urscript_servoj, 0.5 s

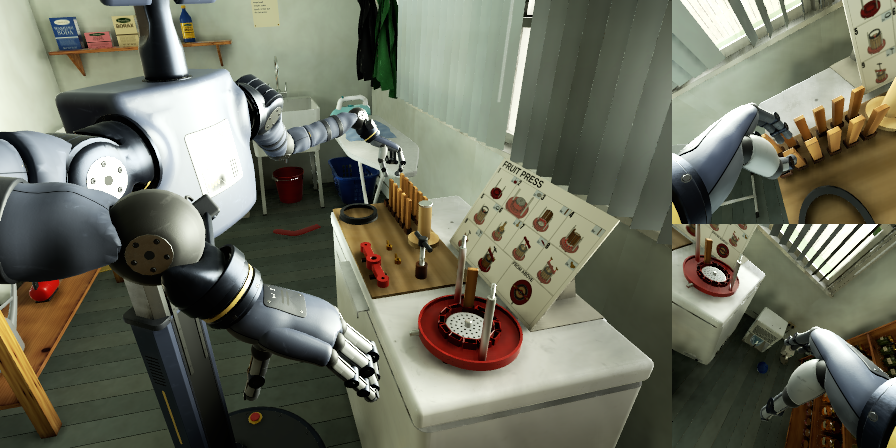R joints -2 108 -2 128 97 -39 10, 430 -310 326, 0 0 -100, 87 50 0, 96, tips 15 -12 123, 21 106 124, 4 106 125, -13 107 122, -28 104 102. L joints -32 49 63 70 78 -68 -22, 262 744 157, 14 -23 -96, -86 -51 0, 24, tips 15 -27 125, 24 -66 125, 6 -66 125, -10 -41 66, -21 -39 59. Torso joints 839. Base. Camera 579 -576 667, -33 82 -46, 93 35 -5
servoj([-0.0277, 1.8922, -0.0362, 2.2325, 1.6848, -0.6891, 0.1740]) # right
rq_move(0) # right
set_thumb([0.015, -0.012, 0.123]) # right
set_index([0.021, 0.106, 0.124]) # right
set_middle([0.004, 0.106, 0.125]) # right
set_ring([-0.013, 0.107, 0.122]) # right
set_little([-0.028, 0.104, 0.102]) # right
servoj([-0.5646, 0.8627, 1.1057, 1.2235, 1.3685, -1.1946, -0.3818]) # left
rq_move(191) # left
set_thumb([0.015, -0.027, 0.125]) # left
set_index([0.024, -0.066, 0.125]) # left
set_middle([0.006, -0.066, 0.125]) # left
set_ring([-0.010, -0.041, 0.066]) # left
set_little([-0.021, -0.039, 0.059]) # left
set_torso([0.839])
set_base([0.000, 0.000, 0.0000])

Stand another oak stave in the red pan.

servoj([-0.0285, 1.8930, -0.0355, 2.2330, 1.6843, -0.6889, 0.1751]) # right
servoj([-0.5559, 0.8561, 1.0956, 1.2069, 1.3564, -1.1717, -0.3906]) # left
set_index([0.024, -0.065, 0.125]) # left
set_little([-0.021, -0.039, 0.060]) # left
set_base([0.000, 0.000, -0.0005])
